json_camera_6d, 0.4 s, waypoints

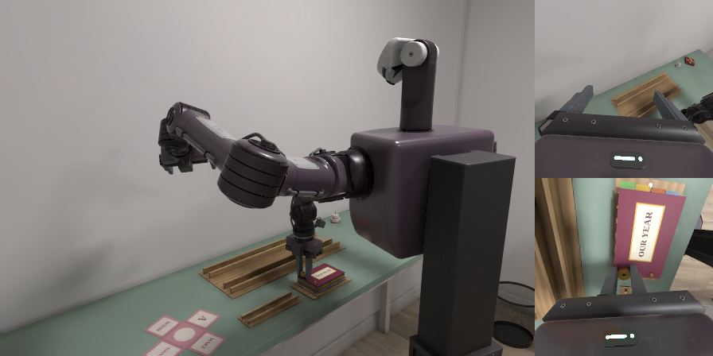R 119 306 1209, 3 97 25, 77 14 -63, 22. L -212 -31 1055, 0 33 94, 99 -12 4, 110. Base. Camera 648, -3 -97 -25
{"right": {"position": [0.119, 0.306, 1.209], "rotation": [0.641, -0.215, 0.736, 0.766, 0.137, -0.628], "gripper": 0.022}, "left": {"position": [-0.212, -0.031, 1.055], "rotation": [-0.127, -0.935, 0.332, 0.992, -0.121, 0.039], "gripper": 0.110}, "base": [0.000, 0.000, 0.000]}

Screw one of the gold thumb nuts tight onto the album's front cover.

{"right": {"position": [0.119, 0.307, 1.208], "rotation": [0.999, -0.027, -0.018, -0.011, 0.252, -0.968], "gripper": 0.018}, "left": {"position": [-0.212, -0.030, 1.056], "rotation": [-0.127, -0.935, 0.331, 0.992, -0.121, 0.038], "gripper": 0.110}, "base": [0.000, 0.000, 0.000]}
